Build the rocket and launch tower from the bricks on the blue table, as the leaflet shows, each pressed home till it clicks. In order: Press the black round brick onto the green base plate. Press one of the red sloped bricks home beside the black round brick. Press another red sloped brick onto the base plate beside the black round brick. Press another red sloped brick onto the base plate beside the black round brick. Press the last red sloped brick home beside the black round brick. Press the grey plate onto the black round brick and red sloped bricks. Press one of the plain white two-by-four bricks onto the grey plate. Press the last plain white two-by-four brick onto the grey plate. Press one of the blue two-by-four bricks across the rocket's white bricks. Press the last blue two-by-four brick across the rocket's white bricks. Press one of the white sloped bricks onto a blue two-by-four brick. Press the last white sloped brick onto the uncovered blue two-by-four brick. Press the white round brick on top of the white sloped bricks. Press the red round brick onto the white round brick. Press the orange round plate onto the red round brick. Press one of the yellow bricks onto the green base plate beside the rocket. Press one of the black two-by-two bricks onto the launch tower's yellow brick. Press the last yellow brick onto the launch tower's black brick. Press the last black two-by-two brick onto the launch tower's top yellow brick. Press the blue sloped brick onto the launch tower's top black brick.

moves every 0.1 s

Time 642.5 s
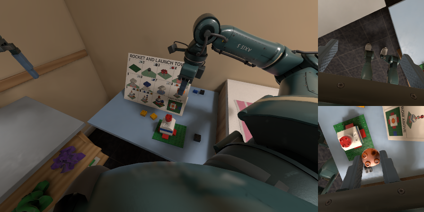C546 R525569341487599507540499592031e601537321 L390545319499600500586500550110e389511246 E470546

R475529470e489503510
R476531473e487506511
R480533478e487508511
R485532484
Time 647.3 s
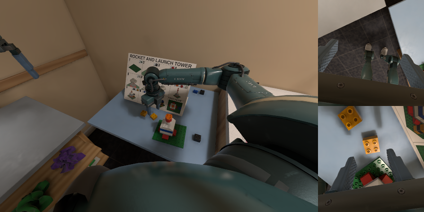C546 R494613351500600500571500570054e567552338 L390545319499600500586501550110e389511246 E470546

R499515501
R499506500
hold
hold
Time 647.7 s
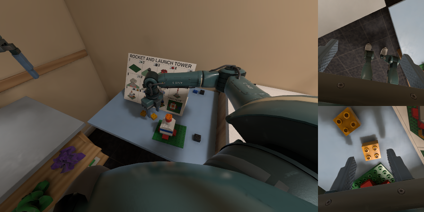C546 R493617351501600500572500569054e566554338 L390545319499600500586500550110e389511246 E470546

R501511500
R501520501500501500490
R501520500
R500513500
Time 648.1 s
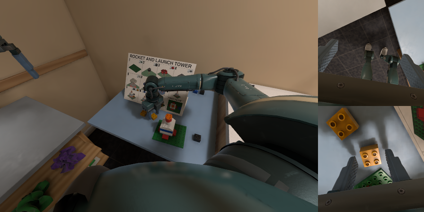C546 R494623351501600500573500569045e566556337 L390545319499600500586500550110e389511246 E470546

R500506500
hold
hold
R500500500500500500476
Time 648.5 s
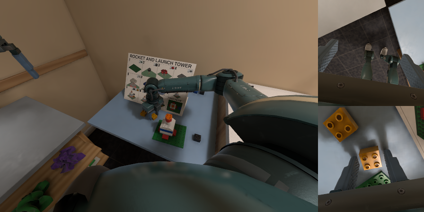C546 R494625351501600500573500569044e565557337 L390545319499600500587500550110e389511246 E470546

hold
hold
hold
hold
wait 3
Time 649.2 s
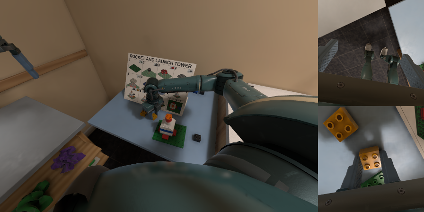C546 R493625351501600500573500569030e565557337 L390545319499600500586500550110e389511246 E470546

R504489501
R510478504500502500500
R522470508500506500500
R535469511500510499500
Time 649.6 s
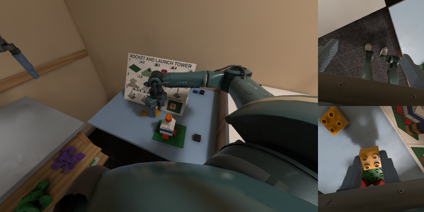C546 R498617353501600500575499566030e570554337 L390545319499600500586500550110e389511246 E470546

R546470511500515500500
R552472509500519500500
R554475501500523499500
R551477490500526499500
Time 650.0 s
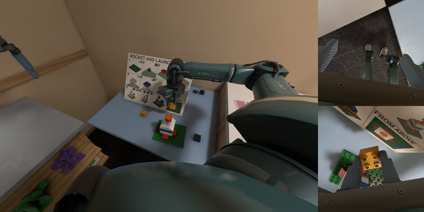C546 R521604355501600501592499540030e588547330 L390545319499600500587500550110e389511246 E470546

R541480475500529499500
R529482463500530500500
R518488452500530500500
R509496446499529500500
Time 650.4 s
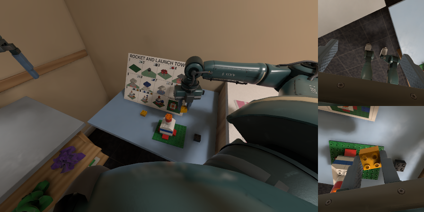C546 R532598342501600502600499504030e603542319 L390545319500600500586500550110e389511246 E470546

R502512445499526500500
R498528451499522500500
R497541465499515500500
R497545481499508500500
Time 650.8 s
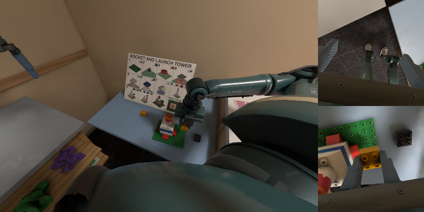C546 R532608323501600502596499472030e605544316 L390545319499600500586500550110e389511246 E470546

R498539492
R499527498e496506504
R500514500e498499503
Re499499501
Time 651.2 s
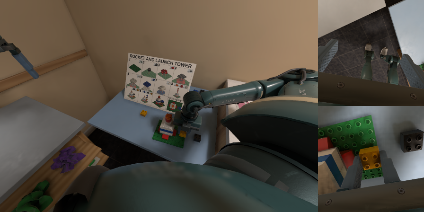C546 R532620321501600501595499470030e604547318 L390545319499600500586500550110e389511246 E470546

hold
hold
R500502500
R499503499
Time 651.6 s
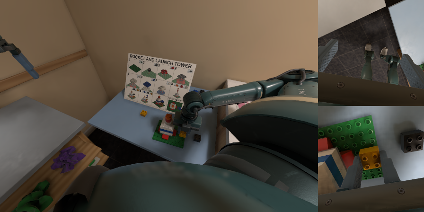C546 R532621321501600501595499470030e603547318 L390545319499600500587500550110e389511246 E470546

R499504499
R500504500
R500505500
R500506499
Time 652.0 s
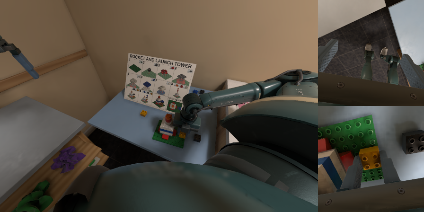C546 R532623321501600501595499470030e603548318 L390545319499600500586500550110e389511246 E470546

R500507499
R501509499
R501511498
R501511498499500500500
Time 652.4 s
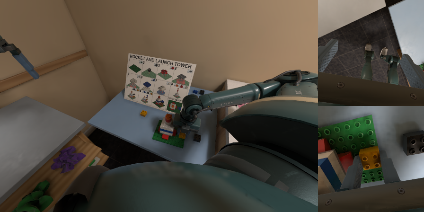C546 R532624321501600502595499470030e603548318 L390545319499600500587500550110e389511247 E470546

R500506499
R500501499
R500500499
hold
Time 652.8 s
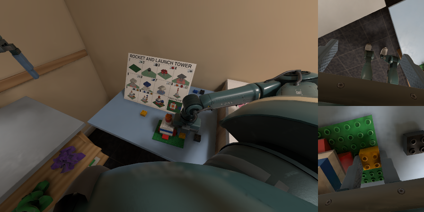C546 R532623321501600501595499470030e603548318 L390545319499600500586500550110e389511246 E470546

hold
hold
R500500500499500500515
R500500500499500500507
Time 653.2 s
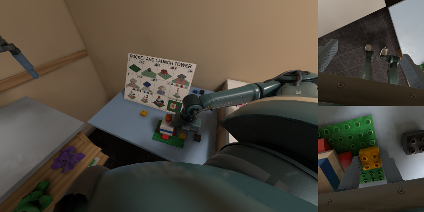C546 R532623321501600501595499470038e603548318 L390545319499600500586500550110e389511246 E470546

hold
hold
R500498500
R500489500
R500477501
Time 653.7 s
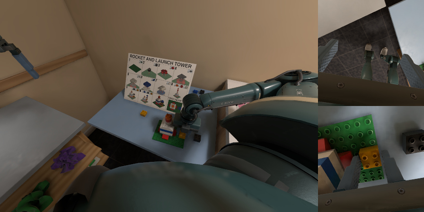C546 R532622321501600501595499470037e603548318 L390545319499600500587500550110e389511246 E470546

R500463503500498500500
R499454505500496500500
R498449513500491500500
R496451522500485500500
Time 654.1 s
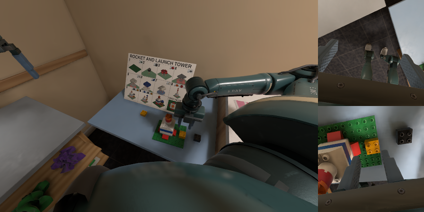C546 R531604323501600501597500476037e605543317 L390545319499600500587500550110e389511246 E470546

R494462533500478500500
R492476540500473500500
R492485542500472500500
R493490538500474500500e487498513
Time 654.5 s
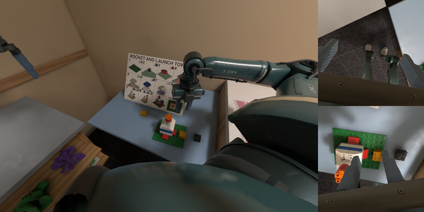C546 R529592336500600500600500506037e601542321 L390545319499600500586501550110e389511246 E470546

R494493529500480500500e490497510
R496495520501486500500
R498498510501493500500
hold
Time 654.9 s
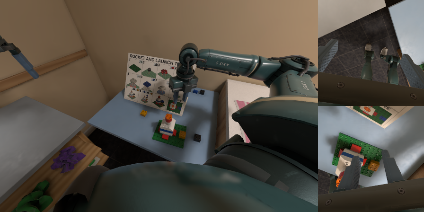C546 R527589347500600500595500532037e597541324 L390545319499600500586500550110e389511246 E470546

R500500501500500500500
hold
R500500500
R500501499 L500501500
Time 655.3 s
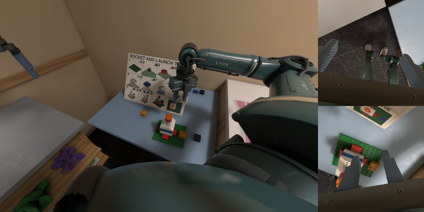C546 R527589347500600500595500532037e597541324 L390545319499600500586500550110e389511246 E470546

R500505500e501505500 L500505500e500505500
R500513500e500513500 L500513500e500513500
R500522500e500520500 L500522500e499521500
R500526500e501522499 L500526500e499523499
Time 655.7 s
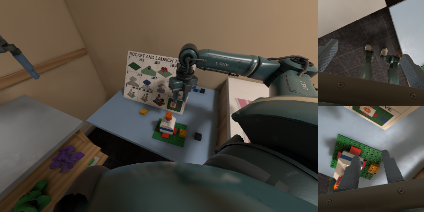C546 R527590347500600500595500532037e597541324 L390546319499600500587501550110e389511246 E470546

R500525500e501523500 L500525500e499523499
R500520500e500522500 L500520500e500521500
R500513500e500517500 L500513500e502517501
R500505500
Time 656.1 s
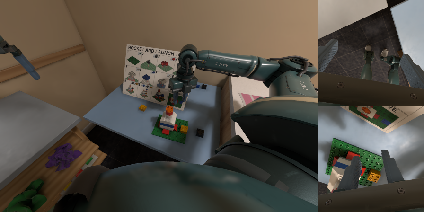C546 R527590347500600500595500532037e597542324 L390546319499600500586500550110e389512246 E470546

L500500500
hold
hold
hold
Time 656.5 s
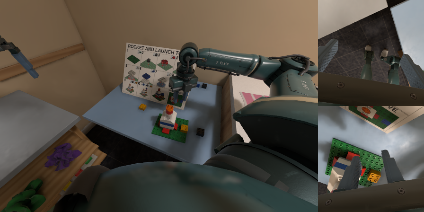C546 R527589347500600500595500532037e597541324 L390545319499600500587500550110e389511246 E470546

R512500501500499500500
R526500502500498500505
R541501505500496500500
R550501508500495500506
